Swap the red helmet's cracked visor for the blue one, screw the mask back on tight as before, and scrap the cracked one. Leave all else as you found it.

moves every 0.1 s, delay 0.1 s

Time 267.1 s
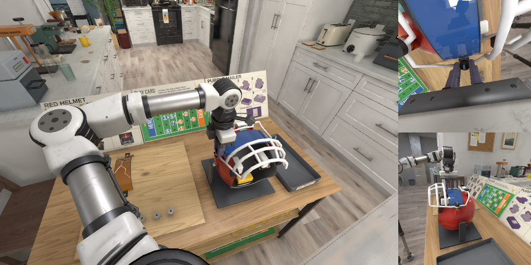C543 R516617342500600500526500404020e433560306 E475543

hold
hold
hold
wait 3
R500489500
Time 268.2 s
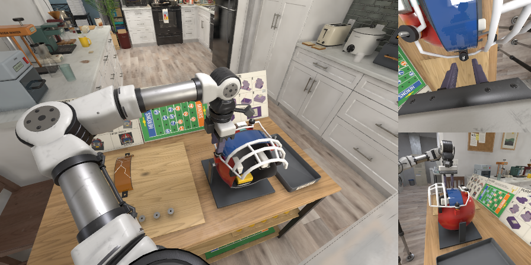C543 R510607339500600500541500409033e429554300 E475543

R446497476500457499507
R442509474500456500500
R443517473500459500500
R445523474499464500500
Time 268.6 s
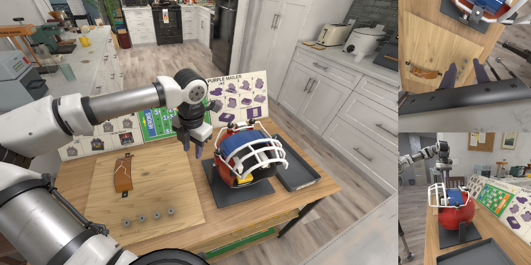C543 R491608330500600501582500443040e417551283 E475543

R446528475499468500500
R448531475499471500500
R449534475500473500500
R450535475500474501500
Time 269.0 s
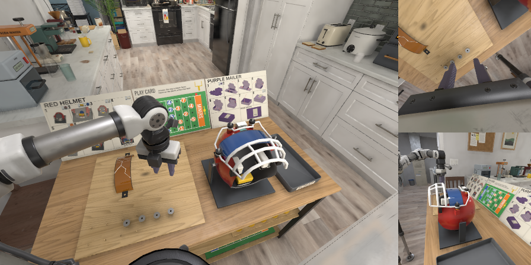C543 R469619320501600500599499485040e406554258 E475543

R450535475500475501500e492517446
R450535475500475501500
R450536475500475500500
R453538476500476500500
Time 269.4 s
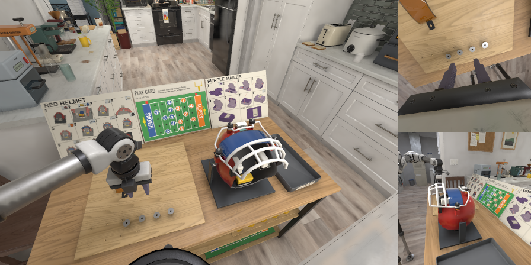C543 R448634309500600500598500522040e403561235 E475543

R457542479500479501500
R470548485500485501500
R483551492500492501500
R493542497
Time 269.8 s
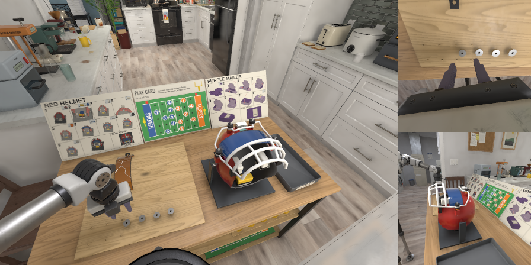C543 R433653302501600500588499547040e403569221 E475543

R498528499500499500500
R500513500
R500504500
hold
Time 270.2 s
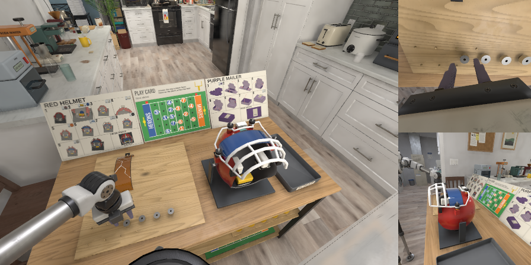C543 R432663302501600500587499548040e402576221 E475543

R500500500
R501502500
R501509500
R500517500
R500522500
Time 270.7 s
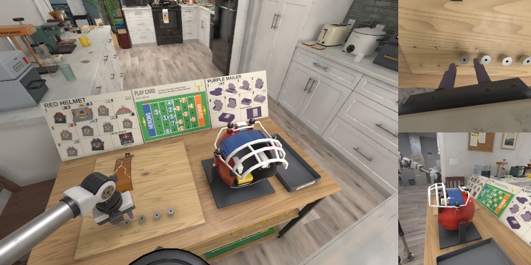C543 R432664302500600500588499548040e402577221 E475543

R500521499
R500513499500500501500
R500504500
hold
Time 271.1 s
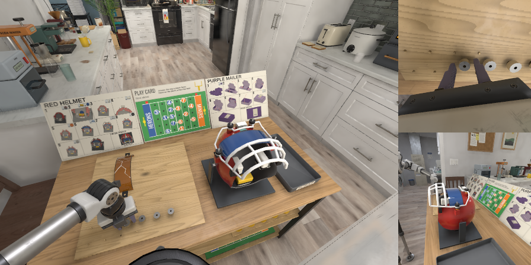C543 R432672301500600500588500548040e402581223 E475543

R500499500500500500460
hold
R500500500
hold
hold
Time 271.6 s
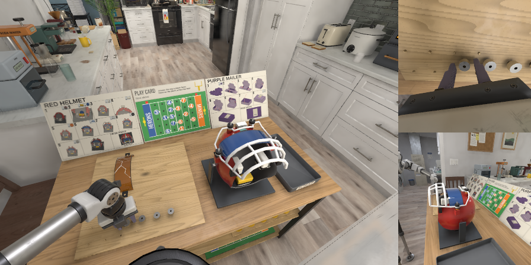C543 R432672301500600500588500548037e402581223 E475543

hold
hold
hold
R500488500500499500500e501496497
R500474500500497500500e501489494
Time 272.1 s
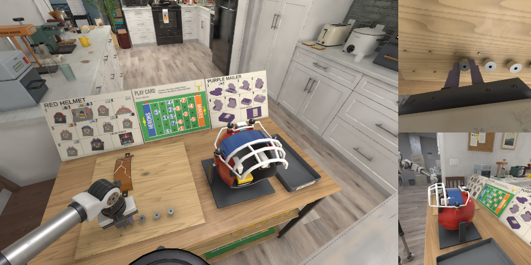C543 R432672302500600500588500548023e402581223 E475543

R501457501500495500500
R505446503500493499500
R515441509500491499500
R526442515500490500500
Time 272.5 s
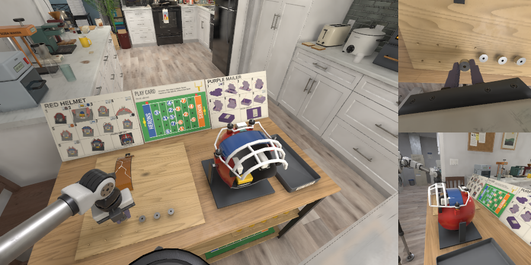C543 R433657302500600501584500554023e403574220 E475543

R536448522500489500500
R542454526500488500500
R546457528500487499500
R547458528500487499500
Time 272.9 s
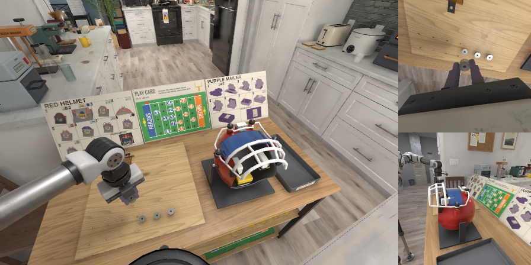C543 R446635310499600501575500567023e402562232 E475543

R547458528500487499500
R547459528500488500500e514476552
R546459528500488500500e514488553
R547459528500488499500e514500555
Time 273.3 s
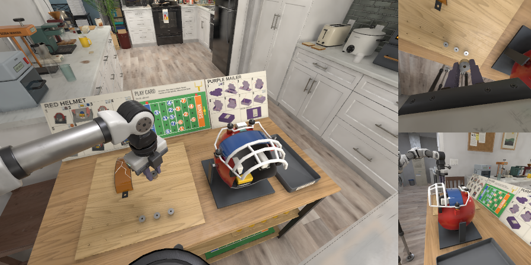C543 R467615323499600500559500580023e408550259 E475543

R548460527500488499500e519497556
R549463526500488500500e525489553
R552467525500488500500e530491554
R556472524500489500500e536489552
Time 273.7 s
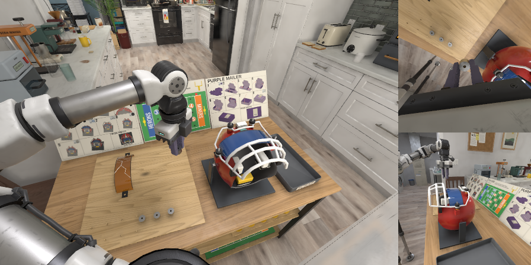C543 R485601332500600500546500589023e415548276 E475543

R559478523500490500500e541491551
R561484521501491500500e544497550
R563490518501492499500e547497545
R565494517501493499500e551492538
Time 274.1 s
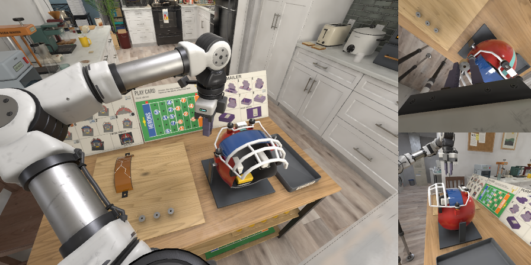C543 R512590343499600500531500595023e436544302 E475543

R565496516500494500500e554490533
R565497516501494500500e557492530
R565497516501493499500
R565497516501493499500
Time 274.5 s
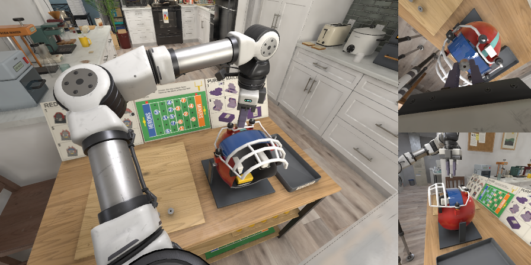C543 R535589348499600499523501597023e454541312 E475543

R565498515500494499500
R563502515501494500500
R548519512501495500500
R531536508501497499500
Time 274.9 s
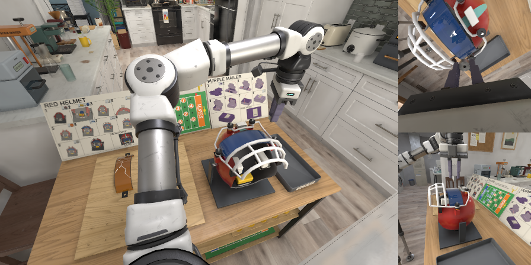C543 R562588354499600499514501599023e480541320 E475543

R513539505
R503530502
R499516501500500500500
hold
